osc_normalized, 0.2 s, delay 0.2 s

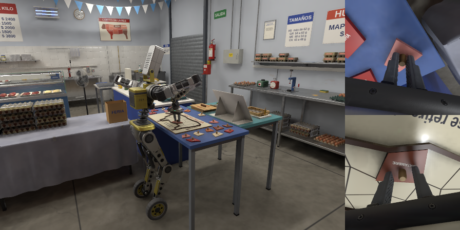R 277 -68 37, 14 6 -99, -42 91 0, 34. L 160 488 24, 11 9 -99, -64 77 0, 14. Base. Camera -660 -1717 629, 46 85 -27, 88 -48 -2

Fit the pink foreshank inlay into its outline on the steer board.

[0.000, -0.001, 0.046, 0.000, 0.000, 0.000, 0.38, 0.000, 0.000, 0.048, 0.000, 0.000, 0.000, 1.00, 0.000, 0.000, 0.000]
